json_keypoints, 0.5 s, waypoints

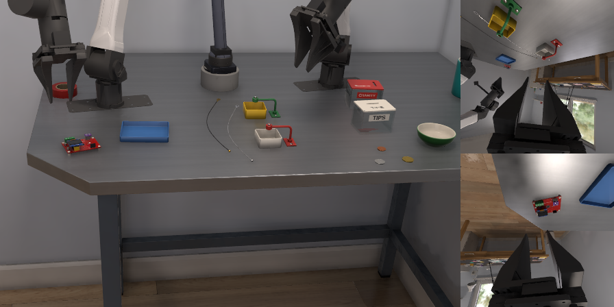R 251 -429 108, 49 4 -87, -13 99 -3, 36. L 280 97 148, 29 -69 -66, 92 38 0, 32. Camera 1465 -523 611, -83 32 -46, 33 94 5
{"right": {"points": [192.1, -433.7, 212.1, 254.8, -457.0, 108.6, 247.3, -401.6, 106.7]}, "left": {"points": [245.5, 180.3, 227.6, 304.2, 107.2, 148.4, 256.2, 87.4, 148.1]}}

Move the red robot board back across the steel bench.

{"right": {"points": [187.5, -430.2, 212.4, 247.4, -450.6, 106.7, 239.5, -395.2, 106.4]}, "left": {"points": [245.4, 180.2, 227.6, 304.3, 107.2, 148.4, 256.3, 87.3, 148.1]}}
